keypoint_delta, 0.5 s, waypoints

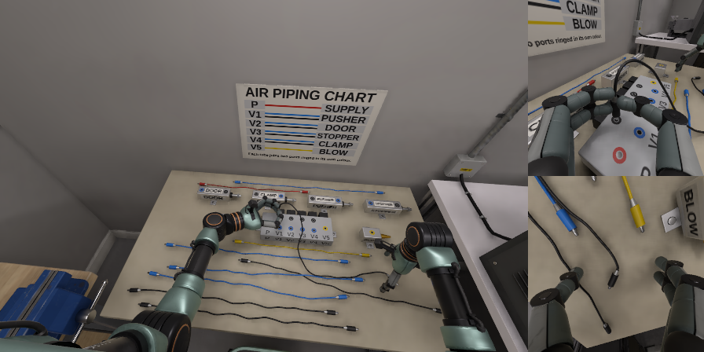R 387 734 247, 0 100 0, 50 0 87, 102, tips 0 -57 148, 12 62 147, -12 63 147. L 57 675 438, 89 20 40, 41 0 -91, 3, tips 0 10 129, 12 -10 130, -12 -11 131. Base. Camera 763, 0 75 66, 100 0 0

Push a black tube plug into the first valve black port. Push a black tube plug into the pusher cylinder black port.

R500494500487499479511499520t500485498i500515498m500516497 L500500500497500504501500496t500489493i500509495m500511495 B500500500
